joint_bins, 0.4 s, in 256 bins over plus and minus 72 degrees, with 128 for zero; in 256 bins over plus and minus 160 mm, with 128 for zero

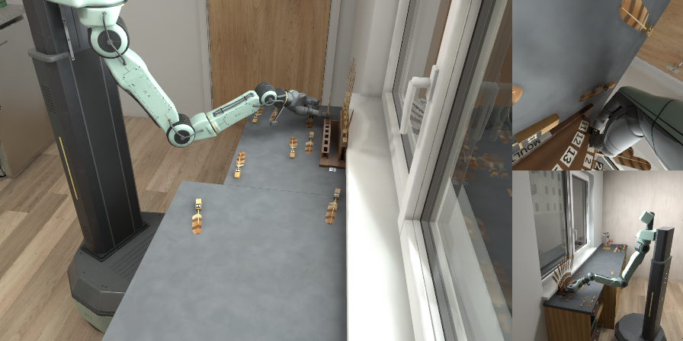R joints -53 21 92 8 -47 -108, 549 584 820, 91 36 -21, -41 83 -37, 4, tips 18 40 148, 21 73 151, 8 54 75, -13 52 67. Torso joints 484. Base. Camera 1212 -868 1643, -46 68 -57, 83 56 1

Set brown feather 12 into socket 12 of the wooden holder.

121 126 135 113 124 156 32 129 121 128 127 135 127 128 127 132 128 126 134 128 128 128 128
